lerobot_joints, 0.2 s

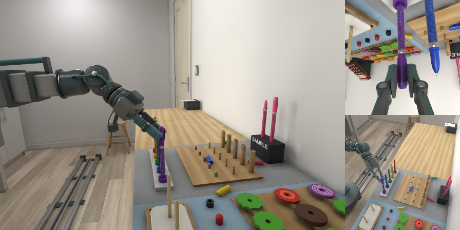R joints 1 93 34 35 -29 -49 38, 736 -95 977, 69 -38 -61, 48 88 0, 15. Torso joints 596. Base. Camera 701 -599 1141, 15 96 -22, 99 -15 -2
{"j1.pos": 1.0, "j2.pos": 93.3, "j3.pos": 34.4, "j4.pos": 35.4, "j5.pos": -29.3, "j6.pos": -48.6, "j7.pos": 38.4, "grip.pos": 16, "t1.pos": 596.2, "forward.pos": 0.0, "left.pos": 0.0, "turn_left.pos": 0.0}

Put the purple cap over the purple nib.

{"j1.pos": 1.0, "j2.pos": 93.1, "j3.pos": 34.4, "j4.pos": 35.4, "j5.pos": -29.4, "j6.pos": -48.4, "j7.pos": 38.5, "grip.pos": 32, "t1.pos": 596.2, "forward.pos": 0.0, "left.pos": 0.0, "turn_left.pos": 0.0}
